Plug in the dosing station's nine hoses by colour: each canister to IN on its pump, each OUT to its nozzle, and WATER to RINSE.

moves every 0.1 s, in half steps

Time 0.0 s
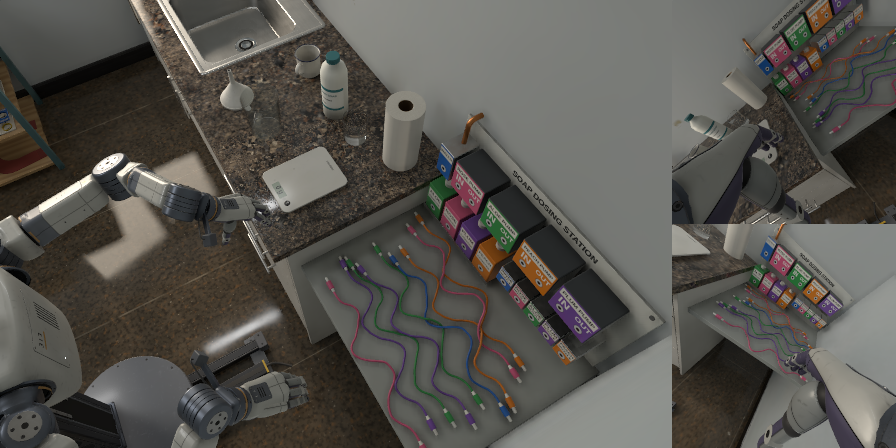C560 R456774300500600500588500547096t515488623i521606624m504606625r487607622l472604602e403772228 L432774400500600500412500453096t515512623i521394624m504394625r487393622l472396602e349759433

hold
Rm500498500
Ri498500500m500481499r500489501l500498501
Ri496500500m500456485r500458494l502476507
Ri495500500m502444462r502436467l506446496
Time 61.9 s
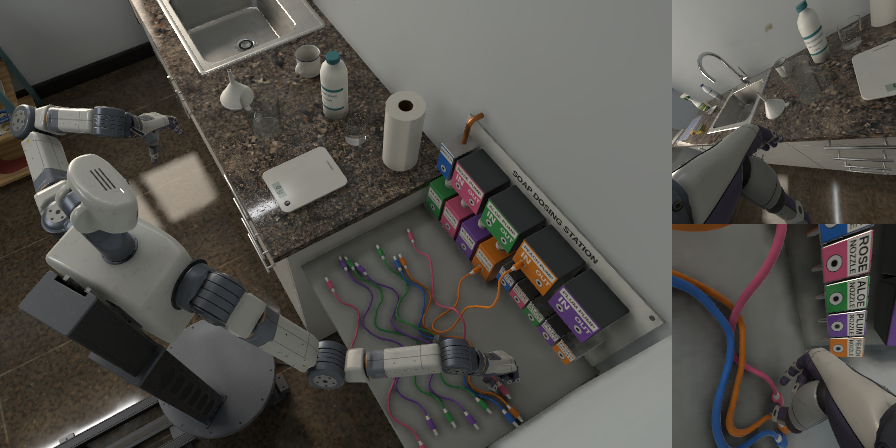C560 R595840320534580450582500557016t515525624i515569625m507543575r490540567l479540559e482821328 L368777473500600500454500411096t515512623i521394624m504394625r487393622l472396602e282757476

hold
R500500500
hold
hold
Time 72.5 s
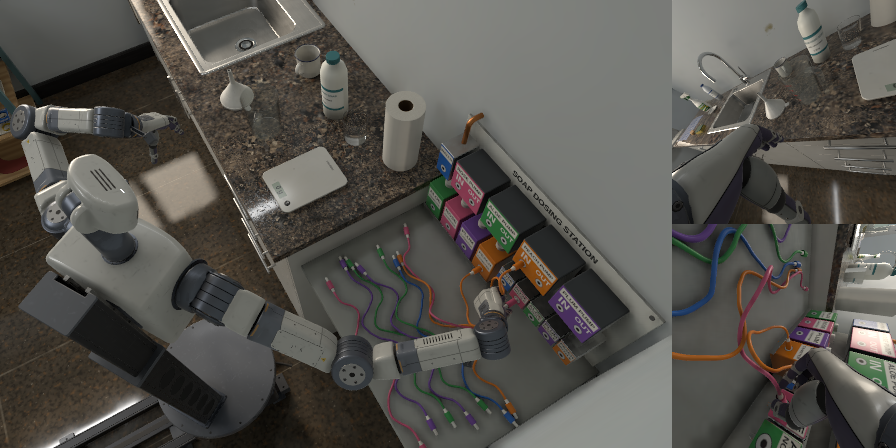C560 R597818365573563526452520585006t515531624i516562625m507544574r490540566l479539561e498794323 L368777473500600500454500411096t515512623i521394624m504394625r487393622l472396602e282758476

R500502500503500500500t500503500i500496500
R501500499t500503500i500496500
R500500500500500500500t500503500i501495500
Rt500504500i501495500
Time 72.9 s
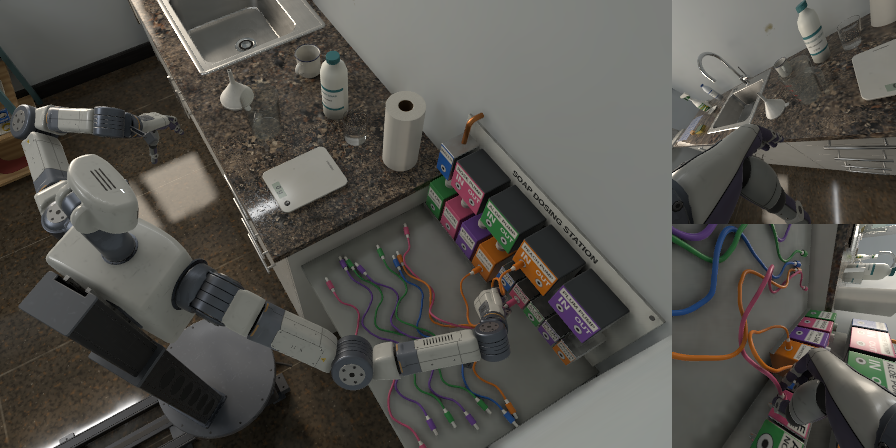C560 R598819364573563527452519586002t515534624i516559625m507544574r490540566l479539560e498794323 L368777473500600500454500411096t515512623i521394624m504394625r487393622l472396602e282758476

Ri501495500
Rt500502500i499500500
R503498500t500505499i501494498m500500499r500500499l500500499
R507498504t501510497i502489496m500500497r500500497l500500497
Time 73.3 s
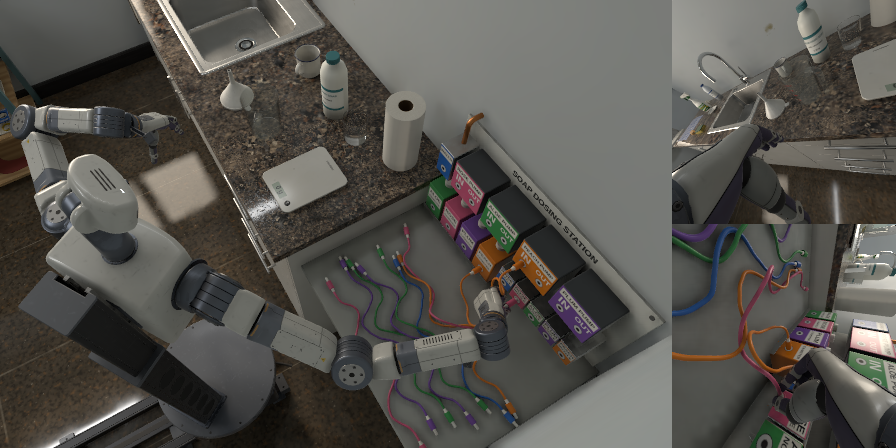C560 R597819364573563526452520585000t515536625i516557626m507544574r490540566l479539560e498794323 L368777473500600500454500411096t515512623i521394624m504394625r487393622l472396602e282758476

R512498508t501513496i503485495l501500497
R515498508t501514495i503484494m500500497r500500497
R516498509t500516494i502483493m500500497r500500497l501501497
R518498510t499517494i501482493m500500497
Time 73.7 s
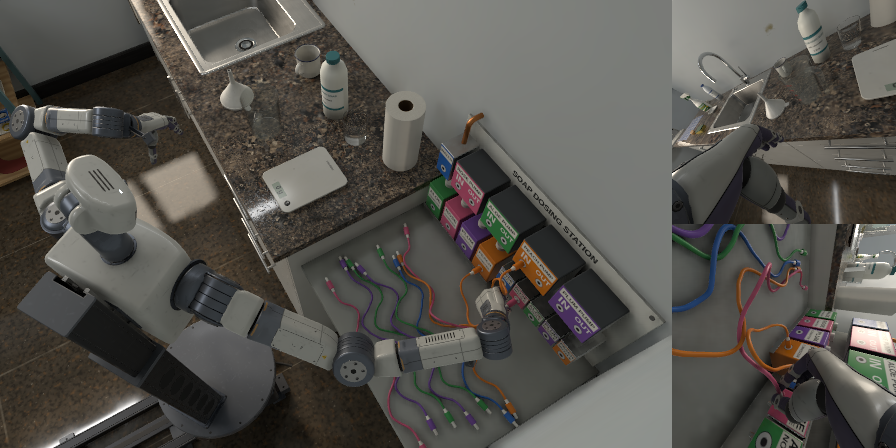C560 R599818365573564526452520585000t518538624i519555626m507544570r490540562l479539556e499792325 L367777472500600500454500411096t515512623i521394624m504394625r487393622l472396602e282758476

R519498512t499516494i501482492m500500497r500500497l500500498
R522498512m500500497r500500497l500500498
R522498512
R520500510m500500497r500501497l500501498
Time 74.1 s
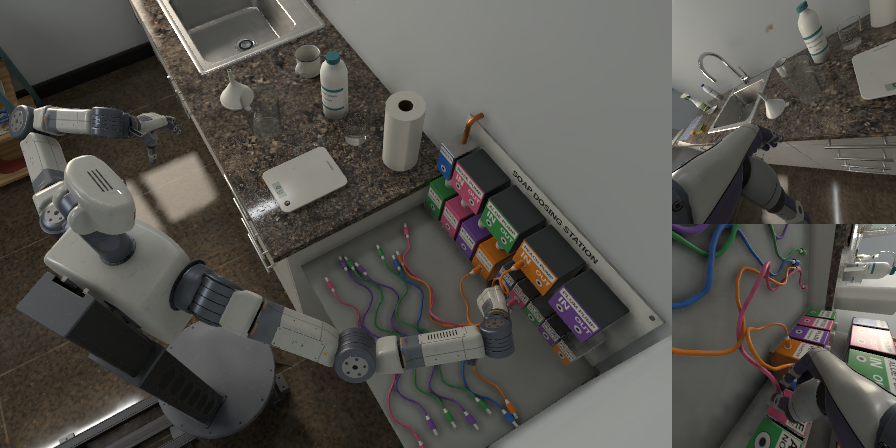C560 R599818365572564527451520585000t519538624i518555625m507544567r490540559l479540553e500790327 L367777472500600500454500411096t515512623i521394624m504394625r487393622l472396602e282758476

hold
Ri501482493m500500497l500501499
hold
Rm500501498r499501499l500501499
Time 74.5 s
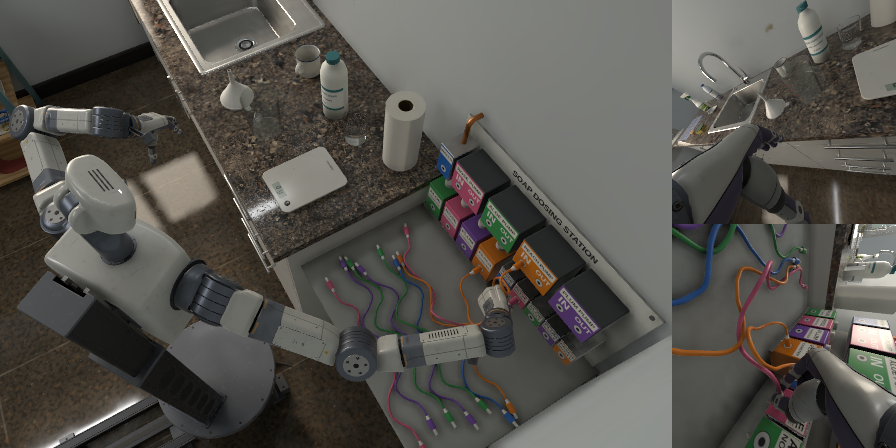C560 R600818366572564527451520585000t518538624i517555626m507544564r491541557l479541552e501790327 L367777472500600500454500411096t515512623i521394624m504394625r487393622l472396602e282758476

hold
hold
R509500502r500502499
R501500499
R497502497
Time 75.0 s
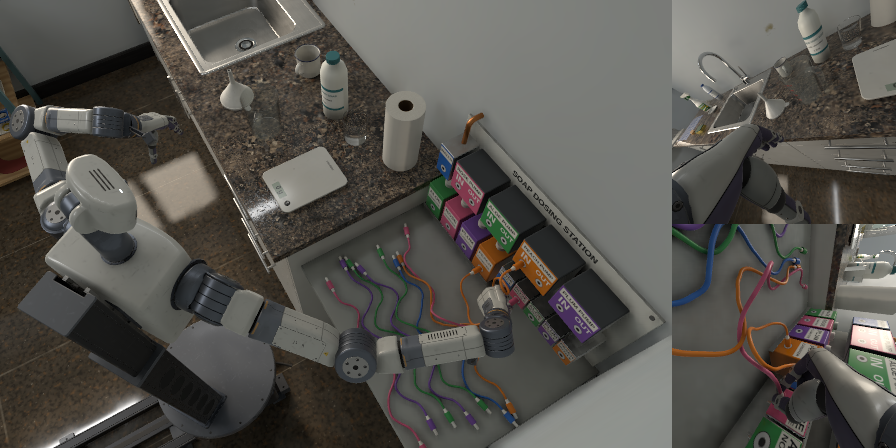C560 R600818366573564527451520585000t517538624i517555626m507545563r490543556l479542551e500791326 L367777473500600500454500411096t515512623i521394624m504394625r487393622l472396602e282758476

R493500496
R491500498
Rt501515495i503483494
Rt502517494i503482493
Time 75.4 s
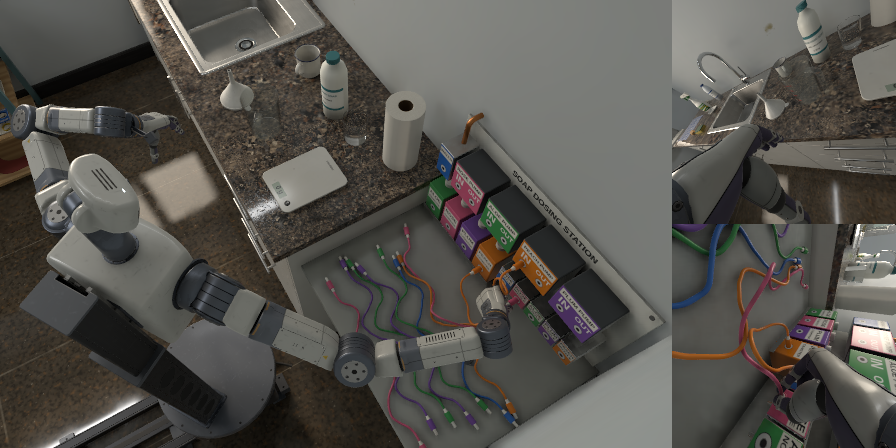C560 R599819366573563526452520585000t514538624i517554626m507545563r490543556l479542551e499793324 L368777473500600500454500411096t515512623i521394624m504394625r487393622l472396602e282758476

hold
hold
R499498499
R500498500 L500500500
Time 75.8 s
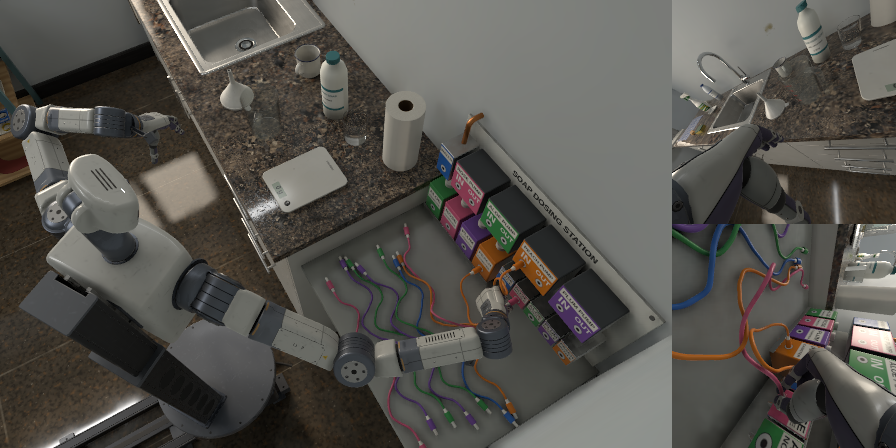C560 R599819365573563526452520585000t513538624i516554626m507545563r490543556l479542551e499793324 L368777473500600500454500411096t515512623i521394624m504394625r487393622l472396602e282758476

hold
hold
R500500500
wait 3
R499498499
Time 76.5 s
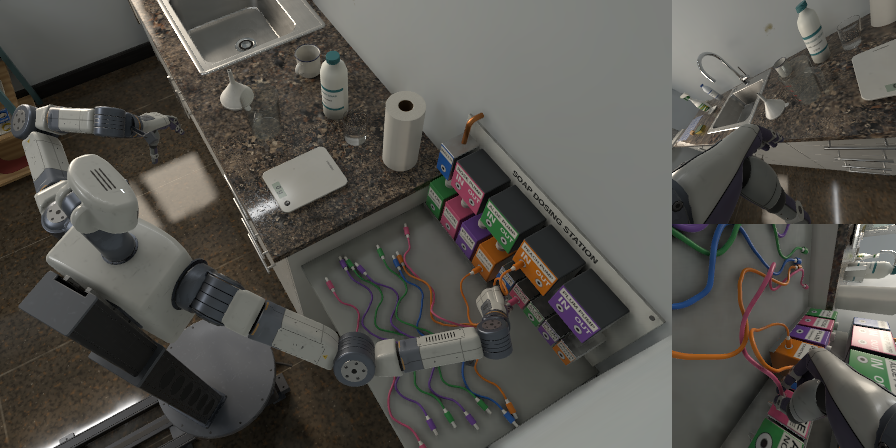C560 R599819365573563526452520585000t514538624i517553626m507545563r490543556l479542551e499793324 L368777473500600500454500411096t515512623i521394624m504394625r487393622l472396602e282758477

R496498499t503510497i502491496m500500502r500499502l500499501
R496496499t502496499i500505499m500499504r500499503l500499503
R496496499t501489500i498514500m500498509r500498506l501498507
Rt501487500i497515500l500498507
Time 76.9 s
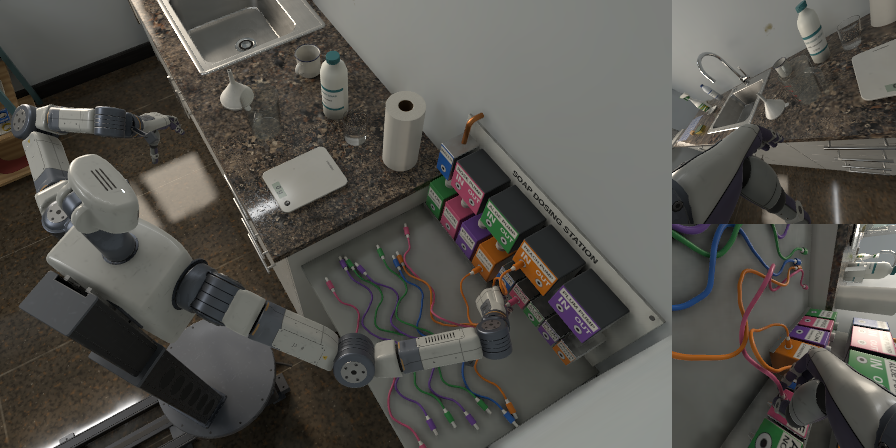C560 R599818365573563526452520585005t515532624i516561625m507543569r490541560l479540555e499793324 L368777473500600500454500411096t515512623i521394624m504394625r487393622l472396602e282758477

Ri498512500m499500507l500499505
Rt500496500i499504500r500500502l500499504
Rr500500502l500500504
R497496500i500499500m500500501r500500502l500500504
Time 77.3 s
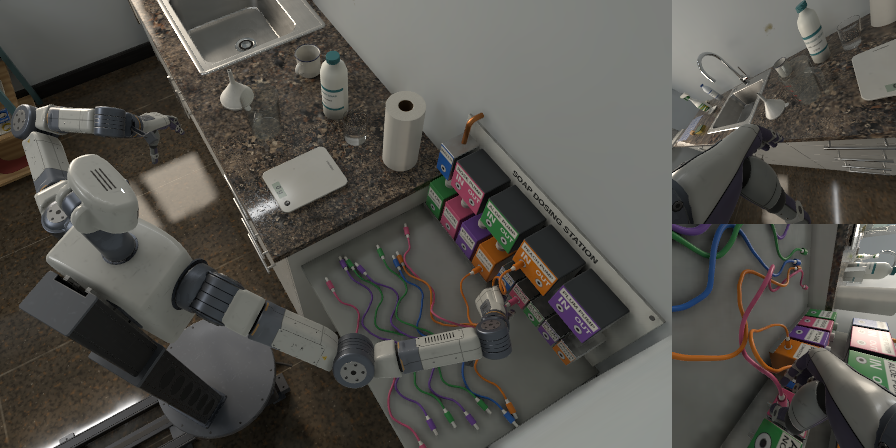C560 R598818365573563526452520585016t515525624i515569625m506543574r490541564l479539561e499793324 L368777473500600500454500411096t515512623i521394624m504394625r487393622l472396602e282758477

R484480497r500500502
R468460490r500500502
R451444480502504504500
R440436474503506508500r500499501l501500500
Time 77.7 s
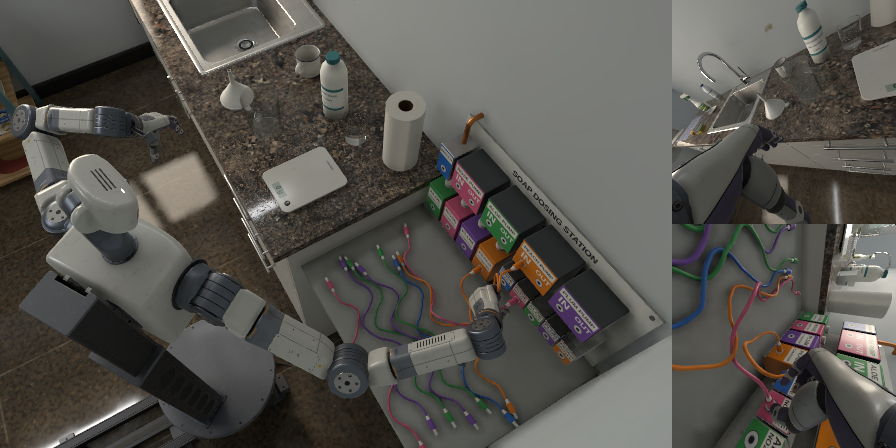C560 R591810362572564526453519586016t515525624i515568625m506543574r490541566l479539562e495796319 L368777473500600500454500411096t515512623i521394624m504394625r487393622l472396602e282758477

R434432468504510514500
R433432467505514518500l501500499
R432434474508518524500
R429434480510524528500l500500499
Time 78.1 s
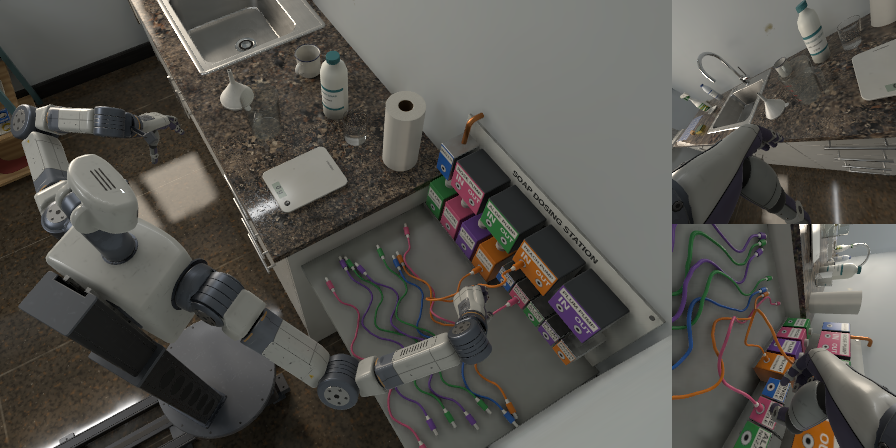C560 R577797357566572522461509592016t515525624i515568625m506543574r490540566l479539562e491800313 L368777473500600500454500411096t515512623i521394624m504394625r487393622l472396602e282758477

R427434491513530533500l500500498
R425438503515534537500
R427444518516538539500
R432450531518540540500
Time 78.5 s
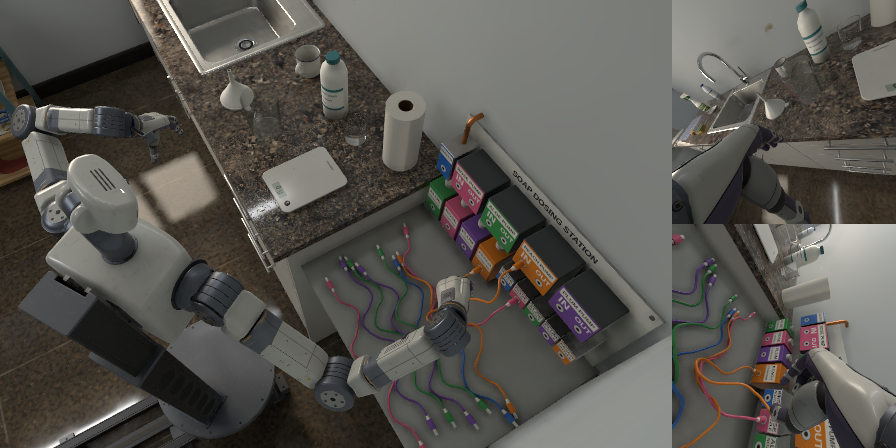C560 R562785358552584516484491598016t515525624i515568625m506543574r490540566l479539560e489802312 L368777473500600500454500411096t515512623i521394624m504394625r487393622l472396602e282758477

R439460542519542541500
R445468547518542540500
R451478555518542540500
R455486562518544540500
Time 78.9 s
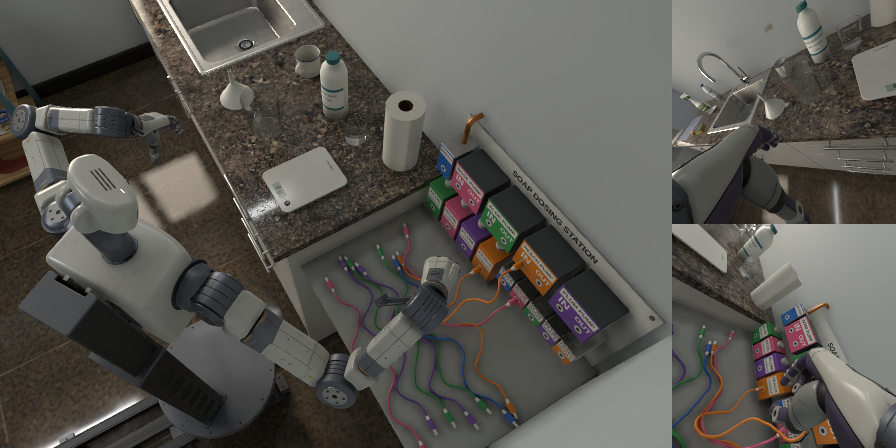C560 R550779368532594515518479596016t515525624i515568625m506543574r490540566l479539560e490802314 L368777473500600500454500411096t515512623i521394624m504394625r487393622l472396602e282758477

R460494566519544539500
R463498569519546539500
R466504574519546539500e503498505
R469510577519546536500e504496504
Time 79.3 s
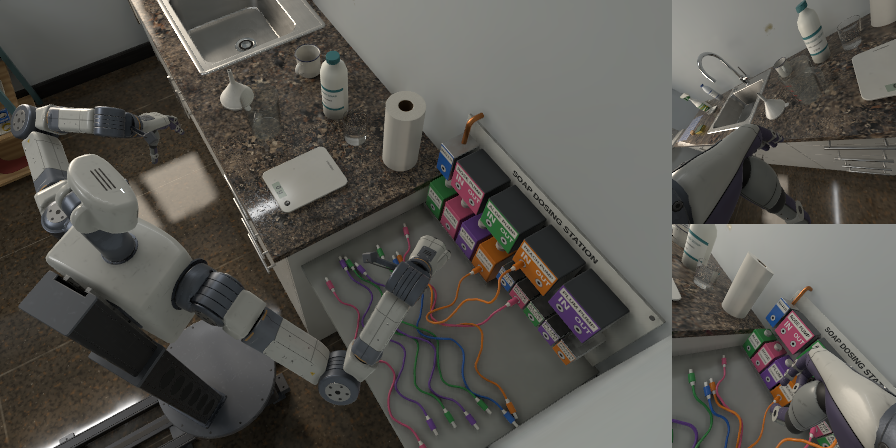C560 R542779383512597520553476582016t515525624i515568625m506543574r490540566l479539560e491802316 L368777473500600500454500411096t515512623i521394624m504394625r487393622l472396602e282757477

R472518579519544536500
R476526583519544536500
R481534585520544534500
R481542585520544534500
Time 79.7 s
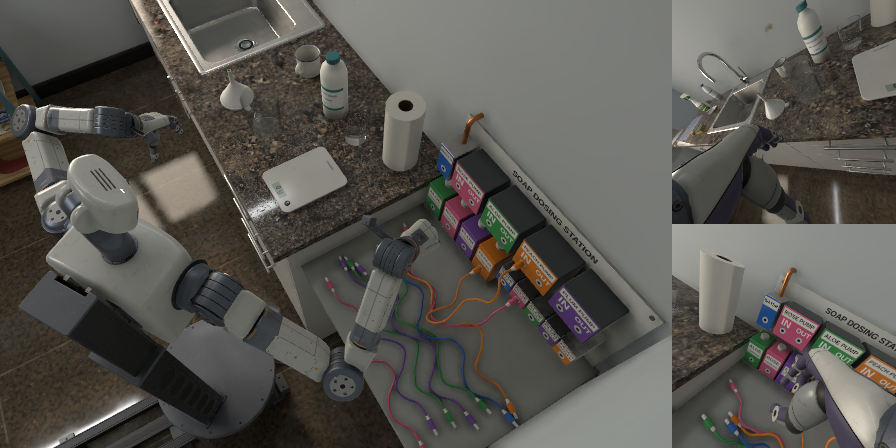C560 R537784398498595530577482562016t515525624i515568625m506543574r490540566l479539560e492802318 L368777473500600500454500411096t515512623i521394624m504394625r487393622l472396602e282758477

R482548583520542531500
R486554582517540529500
R490560577517536526500
R493566571517534523500
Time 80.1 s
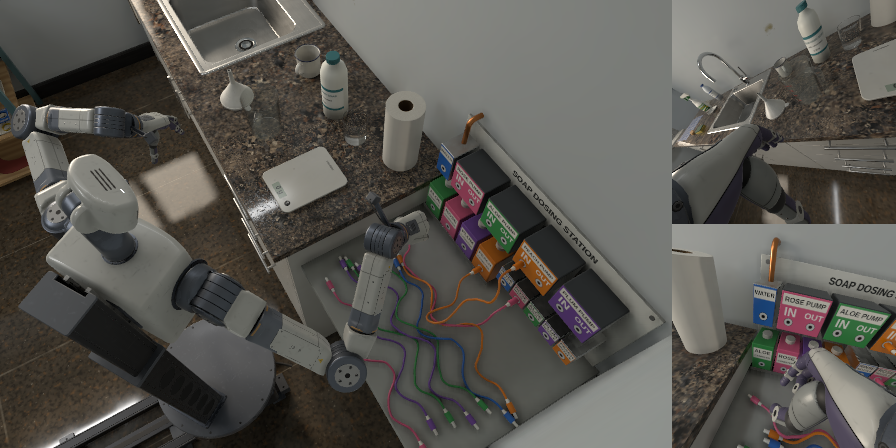C560 R534796417489588546594495533016t515525624i515568625m506543574r490540566l479539560e493804323 L368777473500600500454500411096t515512623i521394624m504394625r487393622l472396602e282758477

R495574565515530519500
R496580558514526515500
R500586548510520509500
R504592541509516505500
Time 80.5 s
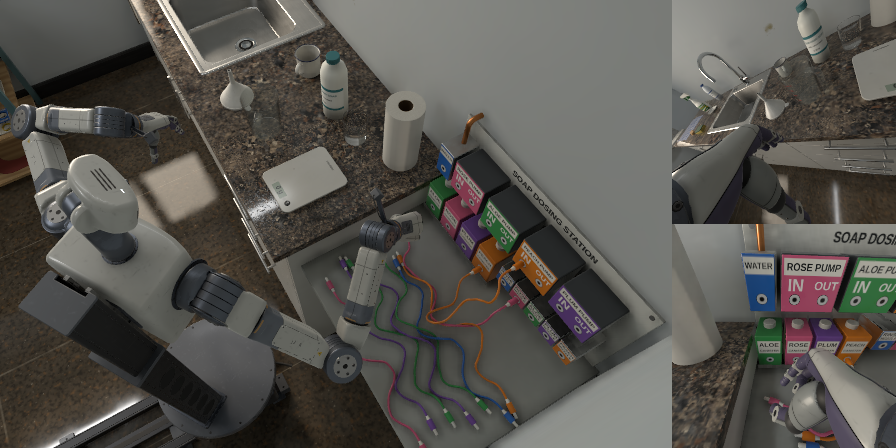C560 R534812429490583555599501517016t515525624i515568625m506543574r490540566l479539560e489813330 L368777473500600500454500411096t515512623i521394624m504394625r487393622l472396602e282758477

R507596531507512501500
R510596519507508498500
R513586509
R514570505
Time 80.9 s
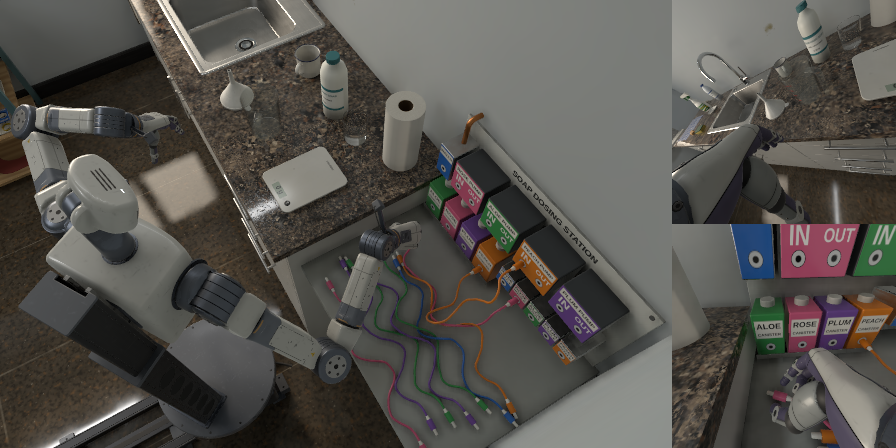C560 R536831433492581558599501512016t515525624i515568625m506543574r490540566l479539560e482823332 L368777473500600500454500411096t515512623i521394624m504394625r487393622l472396602e282758477

R511538502
hold
R500500500
hold
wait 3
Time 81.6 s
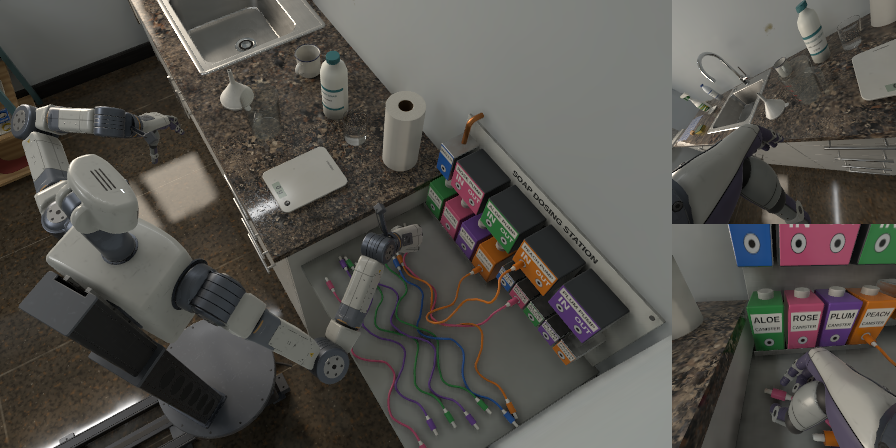C560 R537834433493581558599500512016t515525624i515568625m506543574r490540566l479539560e480824332 L368777473500600500454500411096t515512623i521394624m504394625r487393622l472396602e282758477

Re507490493
Re524468476
Re540444464
Re549428460
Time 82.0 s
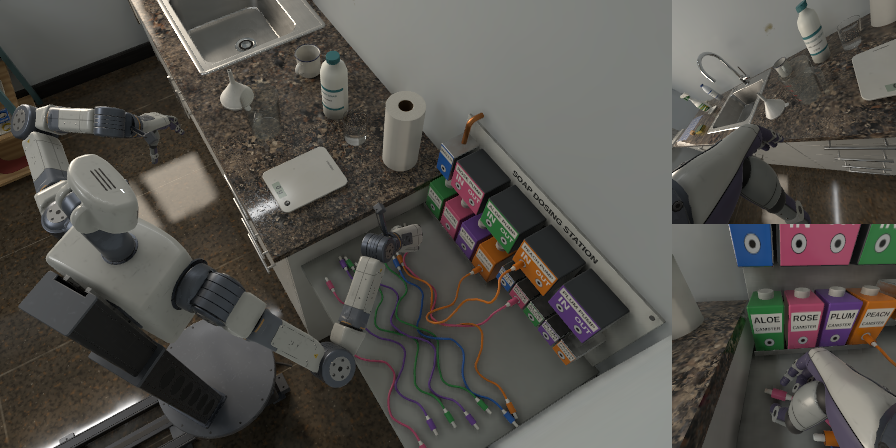C560 R537834433493581558599500512016t515525624i515568625m506543574r490540566l479539560e484818328 L368777473500600500454500411096t515512623i521394624m504394625r487393622l472396602e282758477

Re548422465
Re545420471
Re541420478
Re537420485
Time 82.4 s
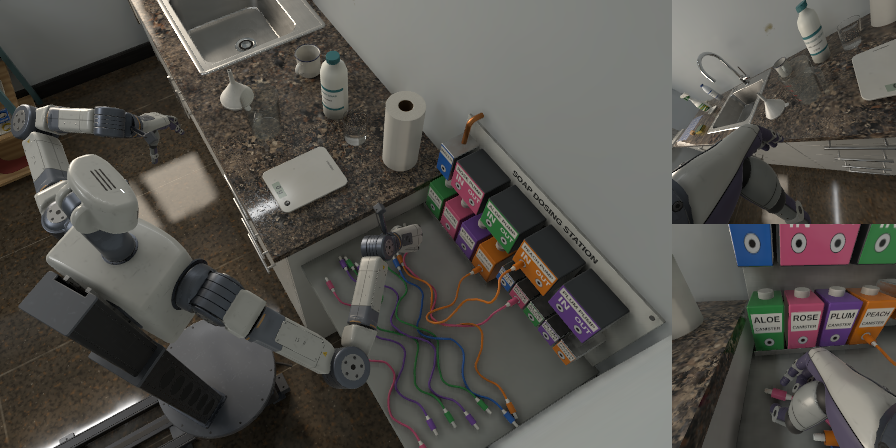C560 R537834433493581558599500512016t515525624i515568625m506543574r490540566l479539560e493803322 L368777473500600500454500411096t515512623i521394624m504394625r487393622l472396602e282758477

R501498501e534422492
Re528428496
R500500500e523438499
Re514458499
